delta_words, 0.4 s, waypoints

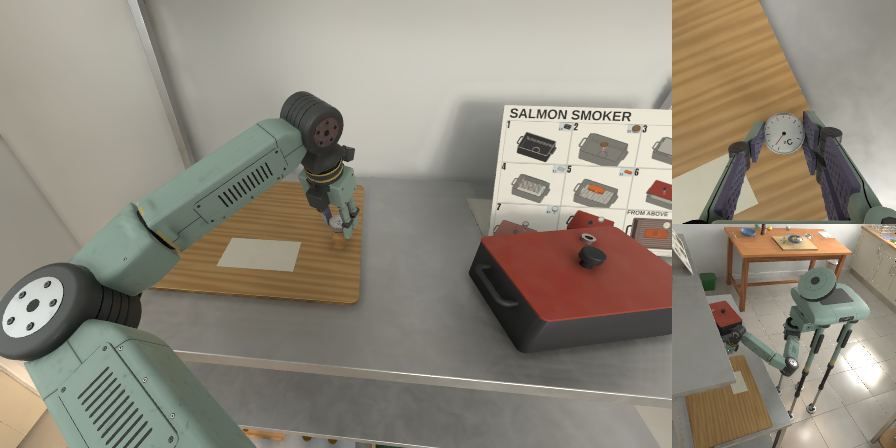R 6 379 493, 17 94 29, 86 1 -51, 42. Base. Head 6 38. Camera 456, 0 62 79, 100 0 0

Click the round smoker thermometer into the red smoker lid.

R right 12 up 94 near 2 tipaway 0 close 10 B500500500
